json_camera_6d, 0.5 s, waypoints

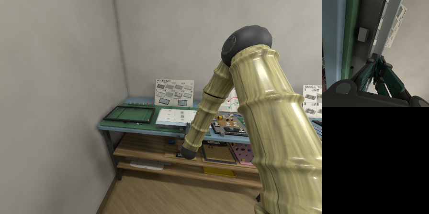R 209 132 764, 27 -43 86, -1 -90 -44, 2. Base. Head -8 27. Camera 544, 0 -89 -46
{"arm": {"position": [0.209, 0.132, 0.764], "rotation": [-0.961, -0.111, 0.252, -0.012, -0.897, -0.442], "gripper": 0.002}, "base": [0.000, 0.000, 0.000], "head": [-0.134, 0.477]}

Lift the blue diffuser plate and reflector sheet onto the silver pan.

{"arm": {"position": [0.205, 0.141, 0.768], "rotation": [-0.961, -0.123, 0.246, -0.003, -0.889, -0.457], "gripper": 0.000}, "base": [0.000, 0.000, 0.000], "head": [-0.134, 0.477]}
